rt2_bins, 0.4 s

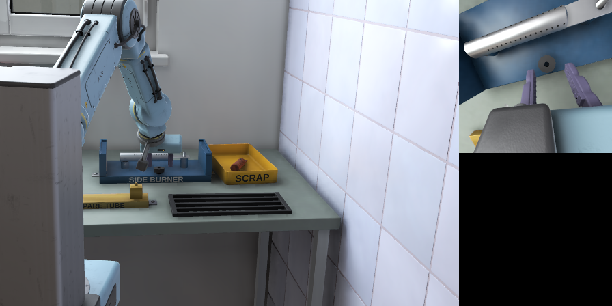R 742 -74 57, 50 6 -86, 13 -99 1, 43. Base. Camera -752 -306 527, 96 2 -28, 3 -100 5

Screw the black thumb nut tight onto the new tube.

0 137 128 113 128 128 128 103 128 128 128
